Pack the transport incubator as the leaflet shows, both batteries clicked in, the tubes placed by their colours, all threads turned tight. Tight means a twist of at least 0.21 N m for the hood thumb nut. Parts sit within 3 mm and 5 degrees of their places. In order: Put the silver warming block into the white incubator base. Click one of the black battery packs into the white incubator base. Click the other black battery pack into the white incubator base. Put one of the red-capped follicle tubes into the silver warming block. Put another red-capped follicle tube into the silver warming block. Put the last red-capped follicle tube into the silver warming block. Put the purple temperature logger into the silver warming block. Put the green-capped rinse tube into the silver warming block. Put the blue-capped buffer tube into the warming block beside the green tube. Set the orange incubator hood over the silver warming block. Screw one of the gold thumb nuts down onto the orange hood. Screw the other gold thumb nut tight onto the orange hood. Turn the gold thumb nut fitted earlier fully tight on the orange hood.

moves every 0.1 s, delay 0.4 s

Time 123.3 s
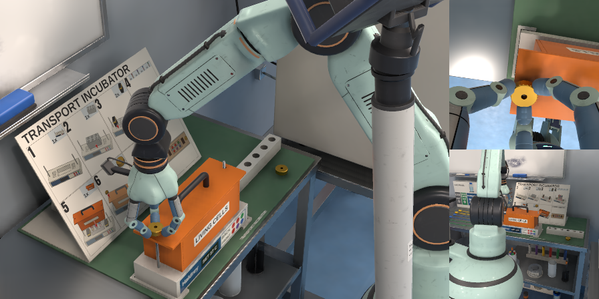C537 R469731505500600500591500542022t500481646i517509646m484510646e539617497

hold
R500501501t500510496i487493494m511492494
Rt500503499i496498498m504497498
R500501501500498500500t500499500i501500500m499501500
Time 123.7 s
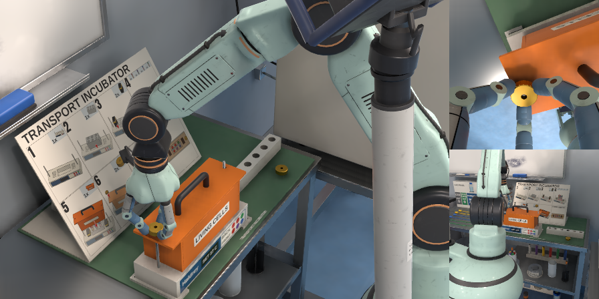C537 R469731505500600500599500514022t500481646i517509646m484509646e539617497

R500501501500494500500t500497500i503501500m498502500
R500501501500475500500t500495500i505502500m496503500
R500501500500454500500t500495500i505503500m496503500
R500501500500445500500
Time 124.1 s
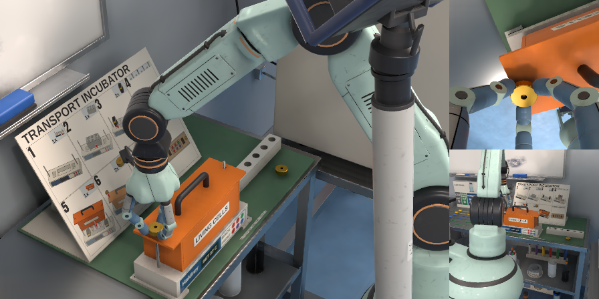C537 R469731505500600500599500514023t500480647i517510646m483509646e539617497

R500500500500441500500
R500500500500441500500
R500500500500441500500
R500500500500441500500
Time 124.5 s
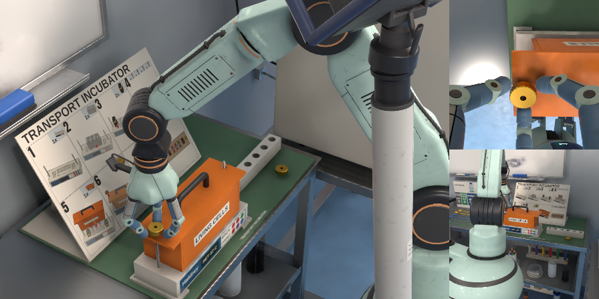C537 R469731505500600500575500566035t500474647i522512646m478513647e538617498

R500500500500441500500
R500500500500442500500
R500500500499441500500
R500500500499441500500
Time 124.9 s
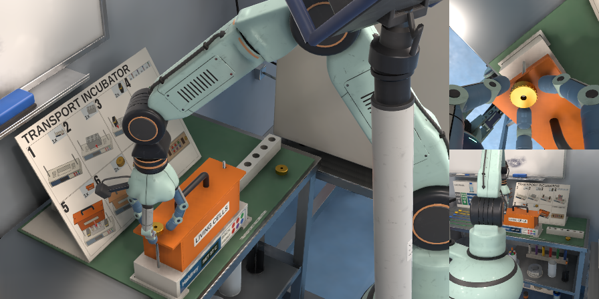C537 R469731505501600500505500600036t500474647i523513646m477513647e538617497

R500500500500441500500
R500500500500441500500
R500500500500441500500
R500500500500442500500
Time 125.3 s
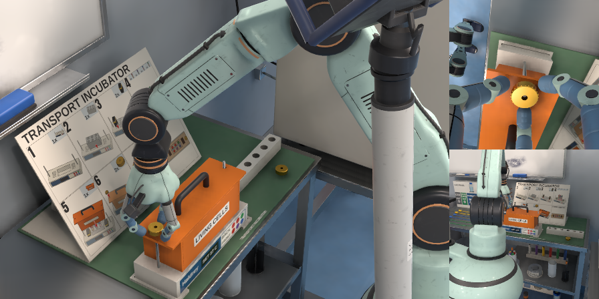C537 R469731505500600500426501567036t500474647i523513646m477513647e538617497

R500500500500441500500
R500500500500441500500
R500500500500440500500
R500500500500440500500
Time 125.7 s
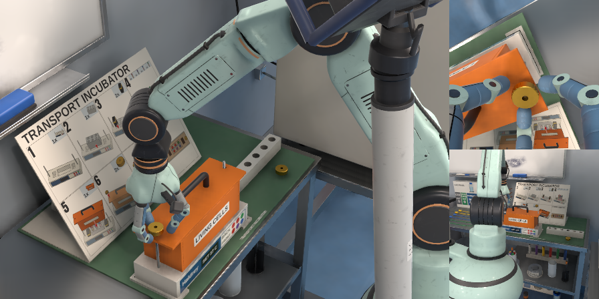C537 R469731505500600500401500484036t500474647i523513646m477513647e538617497

R500500500500440500500
R500500500500441500500
R500500500500441500500
R500500500500441500500
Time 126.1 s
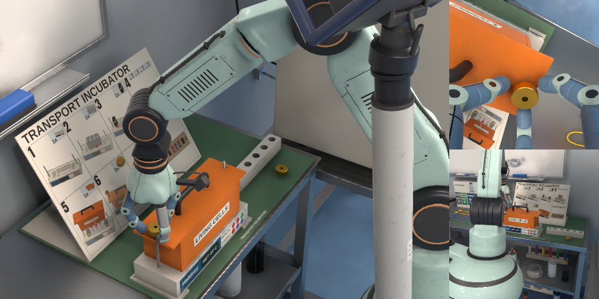C537 R469731505500600500460500408036t500474647i523513646m477513647e538617497

R500500500500440500500
R500500500500440500500
R500500500500445500500t500506500i495497500m505497500
R500500500500467501500t500502499i498499499m502499499
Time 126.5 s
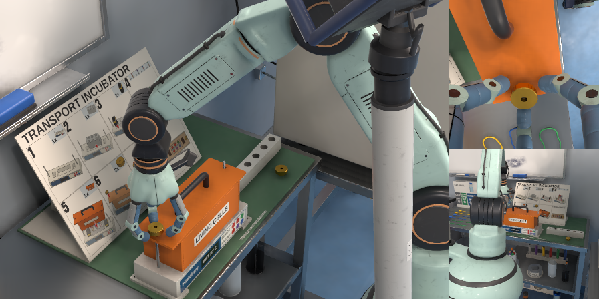C537 R469731505500600500536500407036t500474647i523513646m477513647e538617497

Rt500506498i493496497m508496497
Rt500505500i496498500m504498500
R500500500500505499500t500503501i498499501m502499501
R500500500500525499500t500499500i501501501m500499500
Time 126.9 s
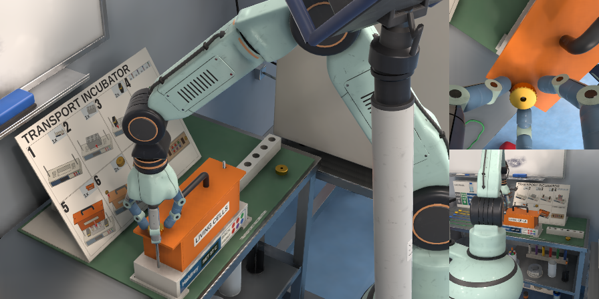C537 R469731505500600500593500463031t500477647i521512646m479512647e538617497

R500501500500546500500t500504497i494497497m507495496
R500500500500556500500t500509495i488493493m513491492
R500499500500559500500t500511495i487492493m514490492
R499499500500559500500i489494494
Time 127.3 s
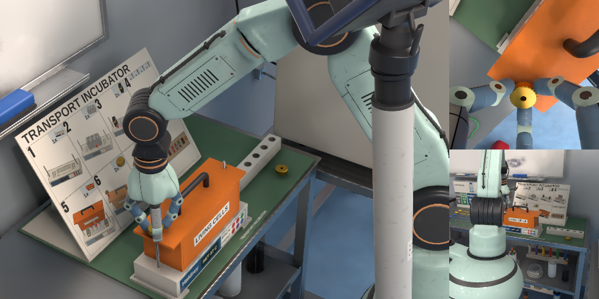C537 R469731505500600500591500459025t500480647i518510646m482511647e539617497

R500499501500559500500m512490493
R500499501500559500500
R500499501500560500500m512489493
R500499501500560500500
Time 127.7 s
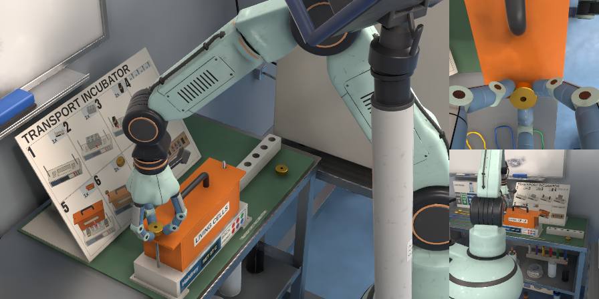C537 R469731505500600500531500405022t500480645i516509645m484511645e538617497

R500499501500558500500
R500499501500560500500
R501499501500559500500
R501499501500560500500
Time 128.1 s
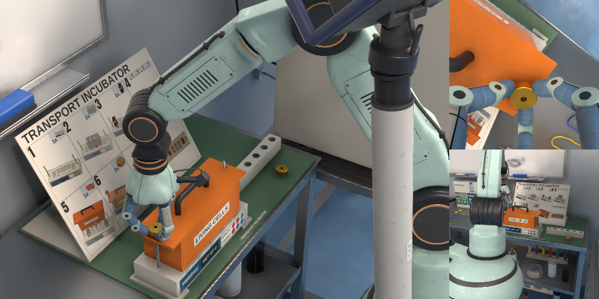C537 R469731505500600500445500416022t500481645i516510645m484511645e538617497

R501499501500559500500
R501499501500560500500
R501499500500560500500m511488493
R501499500500559500500
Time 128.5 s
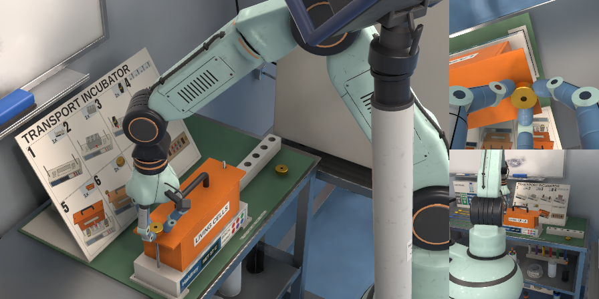C537 R468731505500600500401500490022t500481645i516509645m484511645e538617497

R501499500499560500500
R501499500499559500500
R501498500500560500500
R501498500500560499500
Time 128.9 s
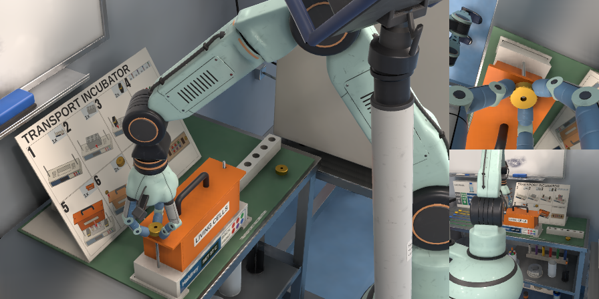C537 R468731505500600500430500571022t500480645i516509645m484511645e538617497

R501499500500560500500
R500499500500559500500
R500498499500559500500
R500498499500560500500i490495495m511488492
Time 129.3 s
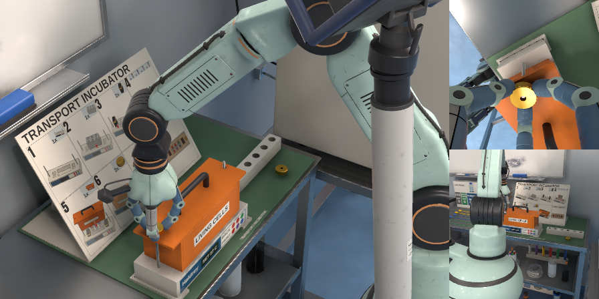C537 R469731505500600500512500599022t500480645i516509645m484510645e538617498

R500499500500555500500
R500499500500534500500
R500498500500513500500
hold
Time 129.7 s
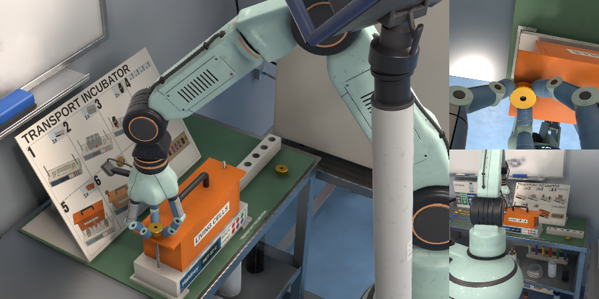C537 R469731505500600500590500543022t500480645i516509645m484510645e538617498

hold
Ri491494496
hold
hold
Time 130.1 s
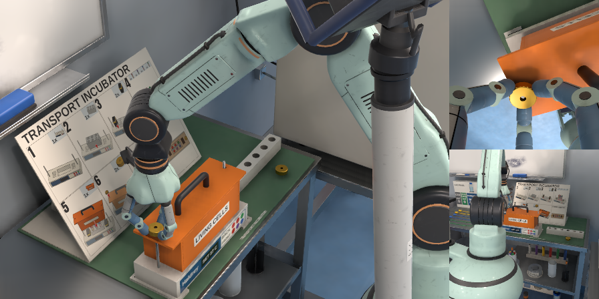C537 R469731505500600500599500513022t500480645i515510645m483510645e539617498

R499497500
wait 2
R499498500500499500500t500508496i494495496m509491494
Rt500503499i498498499m503497498
R499498500500499500500t500499500i501501500m499500500
R499498500500495500500t500497500i503501500m498501500
R500498500500475500500t500497500m498501500
R500500500500454500500t500498500i502500500
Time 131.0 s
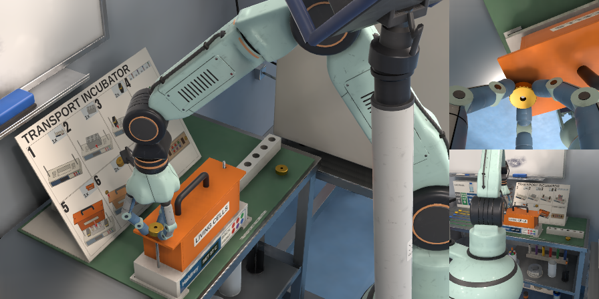C537 R469731505500600500599500514022t500480645i516510645m483510645e538617498

R500501500500444500500
R500501500500441500500t500499500i502501500m499501500
R501500500500441500500t500498501i503502501m498501501
R501500500500442500500
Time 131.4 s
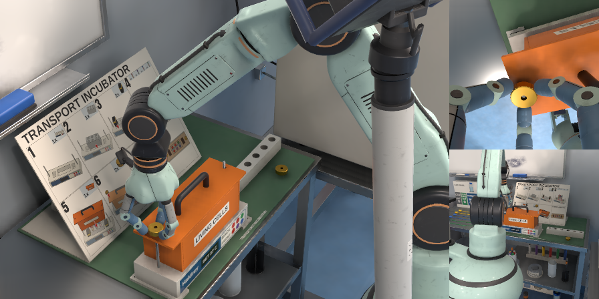C537 R468731505500600500595500530028t500477646i518511645m480511646e539617497

R500500500500440500500i502501501
R500500500500441500500t500499500
R500500500499442500500
R500500500499441500500
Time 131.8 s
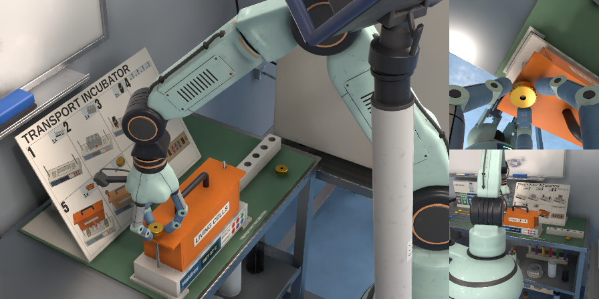C537 R469731505500600500529500596032t500476646i521512646m479512646e539617497

R500500500500442500500
R500500500500440500500
R500500500500441500500
R500500500500441500500
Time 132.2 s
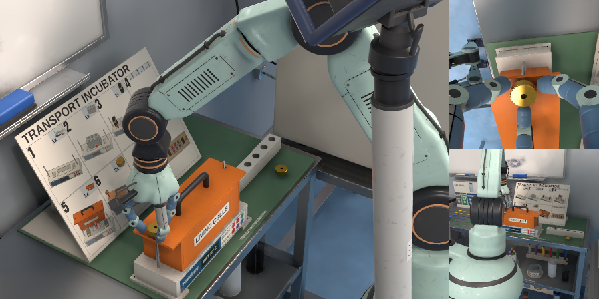C537 R469731505500600500452500588034t500474646i522513646m478513647e539617497

R500500500500442500500
R500500500500441500500
R500500500500442500500
R500500500500440500500
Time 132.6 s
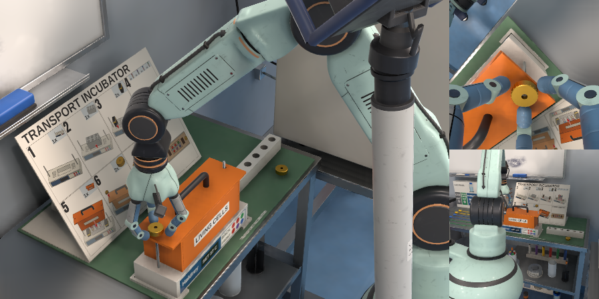C537 R469731505500600500402500517034t500474646i522513646m478513647e539617497

R500500500500441500500
R500500500500441500500
R500500500500441500500
R500500500500441501500
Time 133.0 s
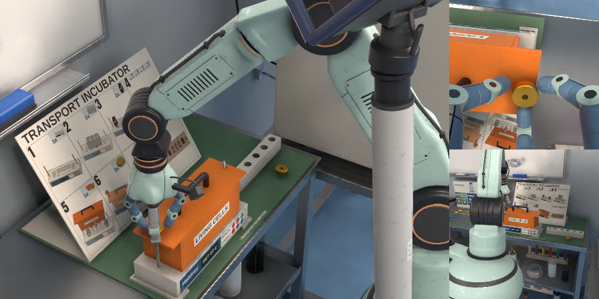C537 R469731505500600500432500427034t500474646i522513646m478513647e538617497

R500500500500440501500
R500500500500440500500
R500500500500440500500
R499500500500444500500t500505500i496498500m505497500
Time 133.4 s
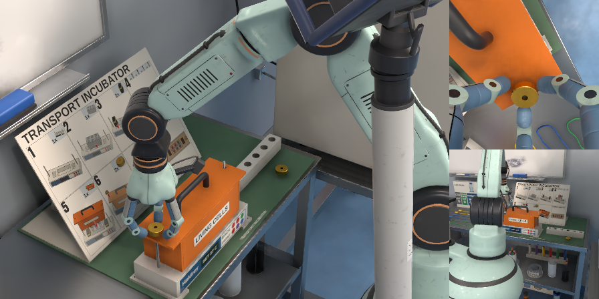C537 R469731505501600500503500400034t500474646i522513646m478513647e538617497

R500500500500467500500t500510500
Rt500504500i496498500m505497500
Rt500505500i496497500m502499500
R500500500500505500500t500499500i496497500m500500499
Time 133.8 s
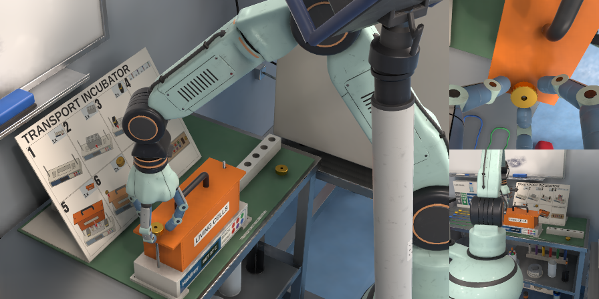C537 R469731505500600500580500440034t500474646i522513646m478513647e538617498

R500500500500525500500t500503499i497498499m505498498
R500500500500546500500t500507497i492496496m511494495
R500500500500556500500t500511495i487495493m514490493
R500500500500559500500t500511495i485495492m515489492
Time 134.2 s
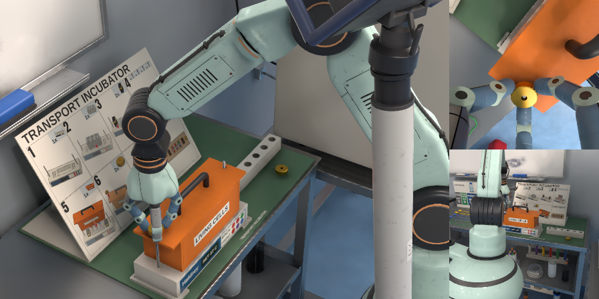C537 R468731505500600500594500466025t500480647i518510647m482510647e538617497

R500499500500559500500t500512494i484494491m516488491
R499499500500560500500i483494492
R499499500500560500500
R499499500500559500500
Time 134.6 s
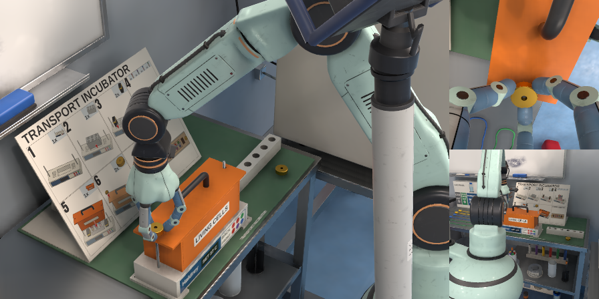C537 R469731505500600500551500414022t500482646i517508646m483511647e539617498

R499499500500560500500
R499499500500560499500
R499499501500559500500i483495492m516488491
R499499501500560500500
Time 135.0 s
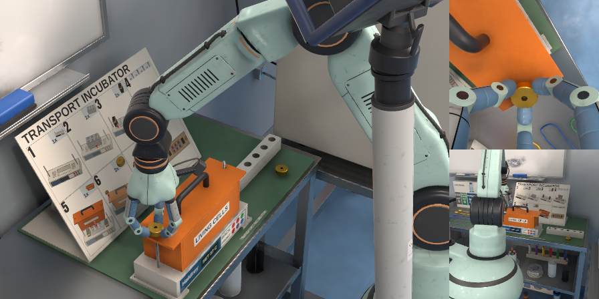C537 R469731505500600500476500403022t500482646i517508646m483511647e539617497

R499499501500559500500
R499499501500559500500
R499499501500558500500i482496491m515487491
R500499501500559500500
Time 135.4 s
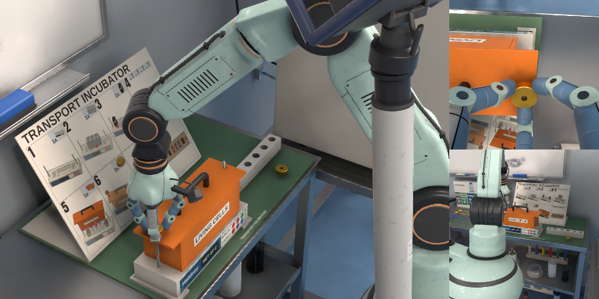C537 R469731505500600500409500459022t500482646i517508646m483510646e539617497

R500499502500559500500
R500499502500560500500
R501499501500560500500
R501499501500560500500
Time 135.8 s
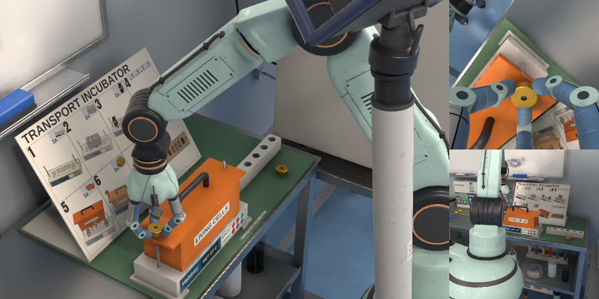C537 R468731505500600500411500545022t500482646i517508646m483510646e538617497

R501499501500560500500
R501499501500559500500
R501499500500559500500
R501498500500560500500i484496492m517490491
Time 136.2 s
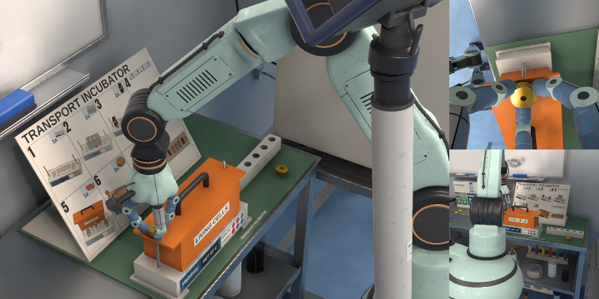C537 R468731505500600500478500598022t500481646i516509646m482509646e538617497

R501498500500559500500
R501499500500555500500
R501499499500535500500
hold
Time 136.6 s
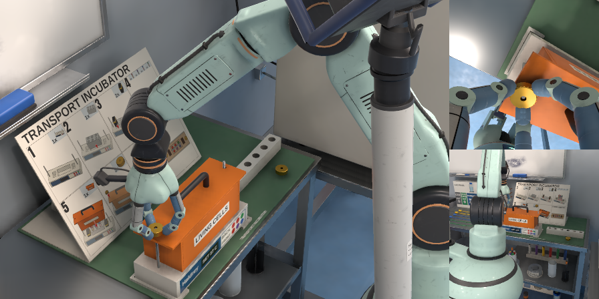C537 R468731505500600500563500577022t500481646i516509646m482509647e538617498

hold
hold
Rt500506497i491498496m509494496
Rt500501500i499500500m501500500
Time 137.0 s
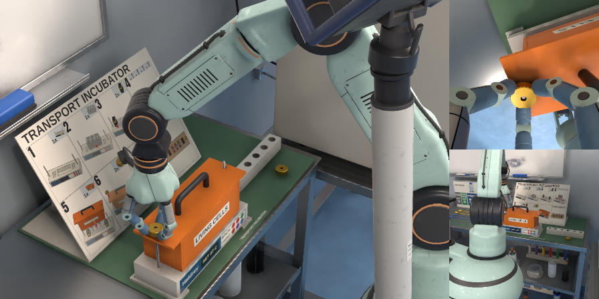C537 R468731505500600499599500515022t500481646i516509646m482509647e538617498

R500499499500498500500t500498500i502501500m498501500
R500499499500494500500t500496500i503502500m496502500
R500500500501475500500t500495500i504503500m495503500
R500500500501454500500t500495500i504503500m496502500
R500500500500445500500t500497500i503502500m498502499
R500500500500442500500
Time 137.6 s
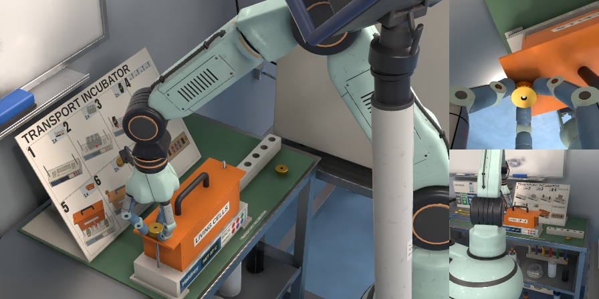C537 R468731505500600499599500515026t500479646i518510646m481510647e539617498

R500500500500441500500
R500500500500441500500
R500500500500441500500m501500500
R500500500500442500500
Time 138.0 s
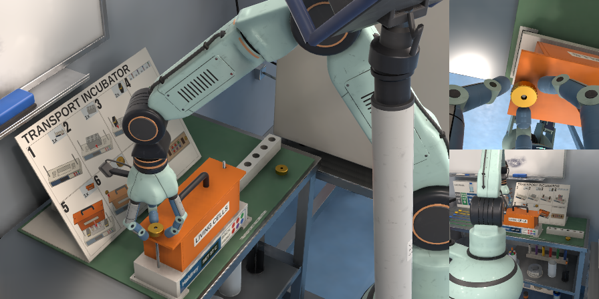C537 R468731505500600500567500574036t500474646i522513646m477513646e538617497

R500500500500441500500
R500500500500440500500
R500500500500441500500
R500500500500440500500
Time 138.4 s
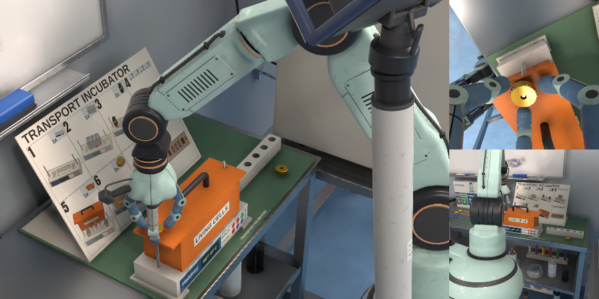C537 R468731505500600500485500599036t500474646i522513646m477513646e539617497

R500500500500440500500
R500500500500441500500
R500500500500441500500
R500500500500441500500
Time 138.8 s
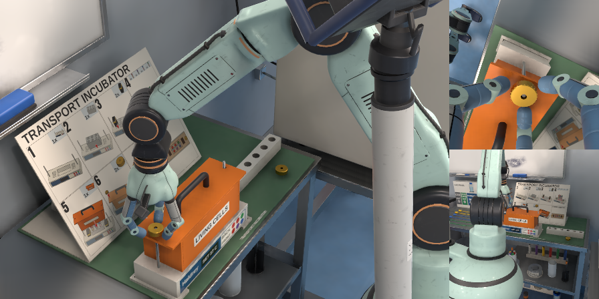C537 R468731505500600500414500550036t500474646i522513646m478513646e539617497

R500500500500440500500
R500500500501442500500
R500500500501441500500
R500500500500440500500
